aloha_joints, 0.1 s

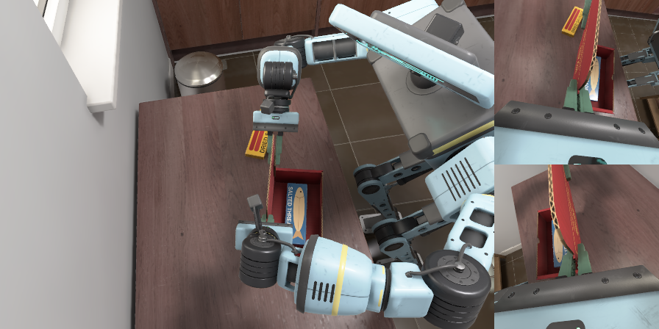R joints 111 20 -55 105 -100 75 0, 533 53 148, 18 70 -69, 97 -24 1, 7. L joints -23 134 58 76 -22 80 -86, 580 227 166, -17 -70 -69, -97 24 -1, 2. Torso joints 224. Base. Camera 631 621 974, -3 -56 -82, -99 14 -6
[-0.398, 2.346, 1.021, 1.326, -0.386, 1.391, -1.509, 0.02, 1.940, 0.356, -0.960, 1.833, -1.752, 1.307, 0.006, 0.06, 0.224, 0.000, 0.000, 0.000]

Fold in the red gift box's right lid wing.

[-0.398, 2.347, 1.021, 1.325, -0.386, 1.392, -1.510, 0.16, 1.940, 0.356, -0.961, 1.836, -1.757, 1.306, 0.013, 0.06, 0.225, 0.000, 0.000, 0.000]
